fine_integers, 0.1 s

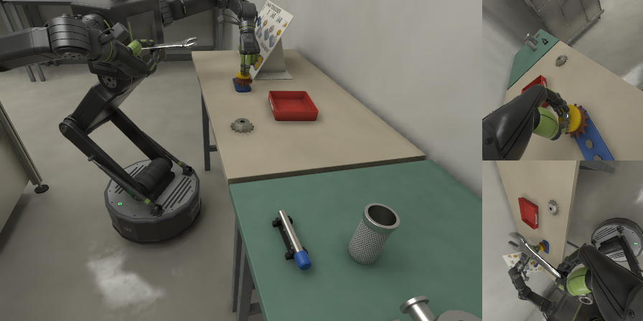R 330 -277 1103, -4 99 15, 31 15 -94, 1, tips 15 38 125, 23 54 126, 6 53 125, -10 43 55, -22 42 50. L 458 133 932, 0 0 -100, -46 89 0, 11, tips 13 -33 124, 24 -60 125, 6 -58 124, -10 -41 57, -21 -41 52. Base. Camera 793 -919 1325, -23 75 -61, 94 33 4
32974,-27693,110318,-14020,-2558,-2319,108,1516,3762,12461,2323,5395,12593,612,5345,12517,-978,4324,5548,-2181,4155,5044,45795,13315,93174,7424,-30483,26,1112,1316,-3272,12360,2410,-6003,12539,580,-5764,12429,-974,-4098,5727,-2145,-4065,5172,0,0,0

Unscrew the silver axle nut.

32953,-27696,110347,-14019,-2572,-2332,0,1747,5000,12050,2128,4285,12205,582,4916,12291,-1027,4276,5585,-2154,4161,5090,45673,13275,93180,12478,-28783,21,49,1720,-4302,12065,2261,-5250,12304,573,-5415,12265,-1057,-4164,5679,-2145,-4165,5072,7,-13,-2
